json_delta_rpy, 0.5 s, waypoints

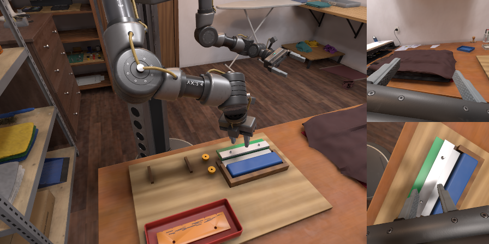R 470 -162 844, 19 23 -95, 98 -1 19, 39. L 529 296 968, 93 -36 -7, -36 -86 -37, 110. Base. Camera 580 -706 1364, -42 65 -64, 84 54 0

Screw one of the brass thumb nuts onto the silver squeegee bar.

{"right": {"position": {"x": -85.5, "y": -72.4, "z": -4.8}, "rotation": {"roll": -13.5, "pitch": 9.9, "yaw": 61.2}, "grip": 0.33}, "left": {"position": {"x": -0.4, "y": -0.3, "z": 0.5}}}
